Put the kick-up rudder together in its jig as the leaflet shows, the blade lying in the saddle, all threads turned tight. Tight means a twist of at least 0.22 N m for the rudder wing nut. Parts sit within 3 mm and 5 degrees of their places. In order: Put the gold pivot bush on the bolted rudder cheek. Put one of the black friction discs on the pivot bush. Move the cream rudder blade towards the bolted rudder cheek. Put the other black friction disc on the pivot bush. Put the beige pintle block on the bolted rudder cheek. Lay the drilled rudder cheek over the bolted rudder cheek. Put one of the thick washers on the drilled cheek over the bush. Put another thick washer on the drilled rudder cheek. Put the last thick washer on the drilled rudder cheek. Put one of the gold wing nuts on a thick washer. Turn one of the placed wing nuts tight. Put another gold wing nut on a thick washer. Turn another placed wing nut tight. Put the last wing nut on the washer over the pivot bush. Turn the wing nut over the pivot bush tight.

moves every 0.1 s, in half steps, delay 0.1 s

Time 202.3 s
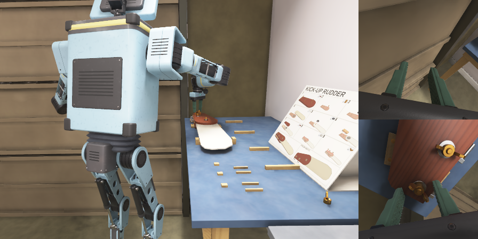C513 R529575613500600500431500428048e553513540 L424551632559558556569500427035e329550569

hold
R500500500500492500500
R500502500500454500500
R500502500500412500500
R500502500502394499500e504486503
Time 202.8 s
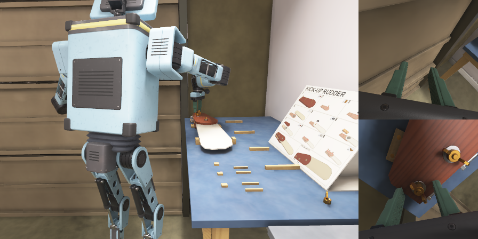C513 R529575613500600500450500413048e553513540 L424551632559558556569500427035e329550569

R500502500502392499500
R500502500502390499500
R500502500502390499500
R501500502502390499500
R501500502500390500500
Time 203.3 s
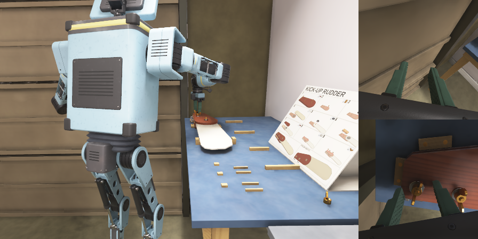C513 R528576613500600500550500413048e553510540 L424551632559558556569500427035e329550569

R500502500500390500500
R500504500502390499500
R500502500502390499500
R500502500502390499500
R500502500502390499500
